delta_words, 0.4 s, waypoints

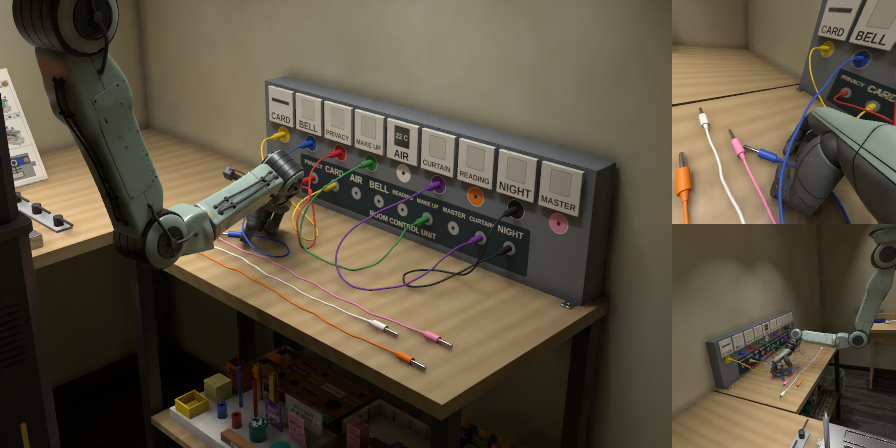R -196 818 1839, -40 91 7, 18 0 98, 7, tips 22 38 128, 24 75 130, 8 52 89, -13 49 80. Camera 1620, 0 39 92, 100 0 0

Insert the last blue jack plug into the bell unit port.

R left 6 down 6 away 1 tipaway 0 open 1t500500501i500501500m500500500r500500500
